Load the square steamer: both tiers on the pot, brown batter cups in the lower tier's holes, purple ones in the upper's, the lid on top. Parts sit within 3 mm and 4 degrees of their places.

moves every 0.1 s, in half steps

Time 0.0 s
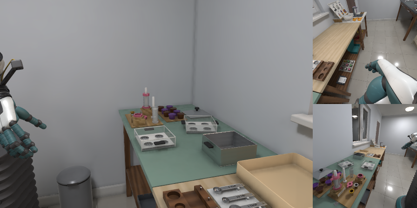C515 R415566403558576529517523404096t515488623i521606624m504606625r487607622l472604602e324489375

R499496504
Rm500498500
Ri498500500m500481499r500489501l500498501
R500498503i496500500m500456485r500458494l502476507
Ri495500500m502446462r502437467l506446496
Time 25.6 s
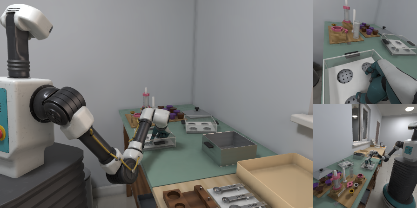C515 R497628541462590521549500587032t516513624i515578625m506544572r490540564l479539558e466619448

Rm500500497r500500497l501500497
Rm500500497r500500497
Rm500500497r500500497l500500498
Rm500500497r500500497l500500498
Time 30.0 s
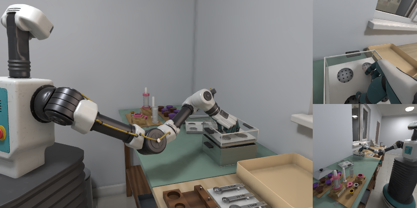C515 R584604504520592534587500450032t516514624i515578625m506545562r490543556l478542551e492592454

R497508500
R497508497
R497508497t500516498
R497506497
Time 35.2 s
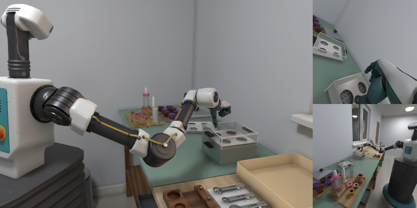C515 R574591514525593527552463577045t515505624i515588626m506544575r490541566l479539560e499589430

R486490512491464489500
R485490513491464489500
R483488515491464486500
R482488516491464486500
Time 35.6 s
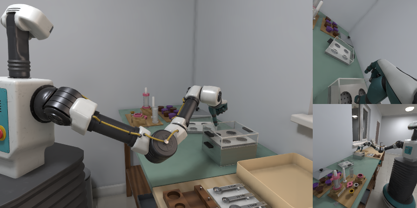C515 R572590517526592527528465589045t515505624i515588626m506544575r490541566l479539560e501586431

R482488516490464488500
R483488512493472490500
R489490506
R494494500499496499500
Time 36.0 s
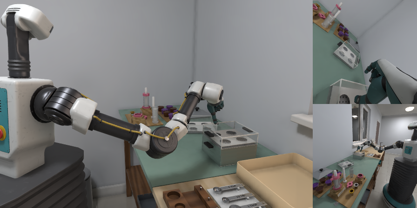C515 R570588519527592528512468594045t515505624i515588626m506544575r490541566l479539560e501585435

hold
hold
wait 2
B501500501
B505500505
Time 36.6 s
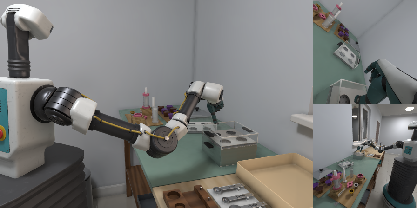C515 R570588520527592528512468594045t515505624i515588626m506544575r490541566l479539560e501584436

B511499511
B518498517
B523498522
B529497527
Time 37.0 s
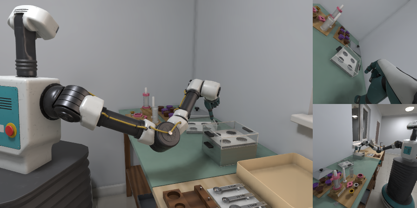C515 R569588537525592529506468595045t515505624i515588626m506544575r490541566l479539560e504585448

B533497532
B537497536
B540497539
B544497542
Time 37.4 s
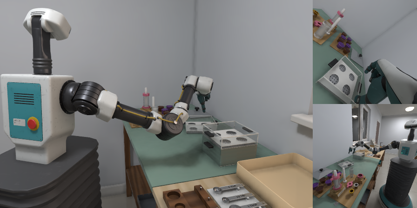C515 R564588573522592532496468595045t515505624i515588626m506544575r490541566l479539560e510585475

B547497545
B548496546
B548496547
B548497547
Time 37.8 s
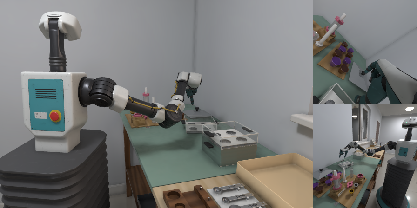C515 R552589617517592534482469593045t515505624i515588626m506544575r490541566l479539560e513585511

B548497547
B547497545
B544497542
B542497540
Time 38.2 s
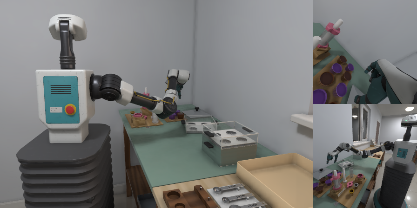C515 R535589657512592536470469590045t515505624i515588626m506544575r490541566l479539560e511585547

B539497538
B535497534
B529497528
B524497523
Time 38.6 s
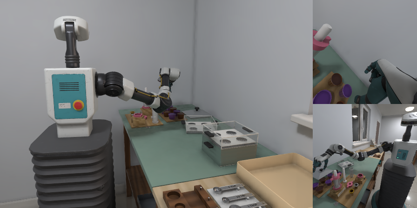C515 R520589684508592537461469587045t515505624i515588626m506544575r490541566l479539560e506584574

B519498519
B514499514
B508499508
hold
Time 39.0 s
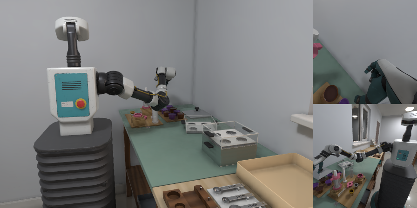C515 R513589693507592538458469585045t515505624i515588626m506544575r490541566l479539560e503584585

hold
hold
hold
hold
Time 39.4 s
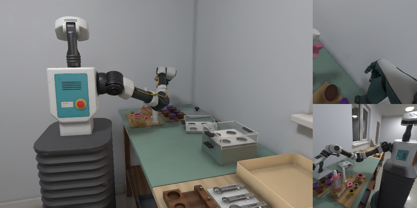C515 R514588693507592538458468585045t515505624i515588626m506544575r490541566l479539560e503584585

hold
hold
hold
R487514496500488494500
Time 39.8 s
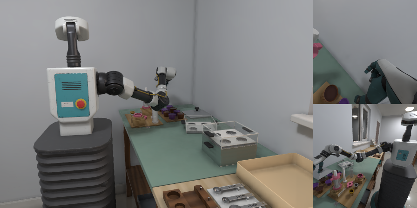C515 R514589693507592538457469585045t515505624i515588626m506544575r490541566l479539560e503584585

R476532496500476489500
R474542498500468486500
R480538498500466486500
R484536496501466484500
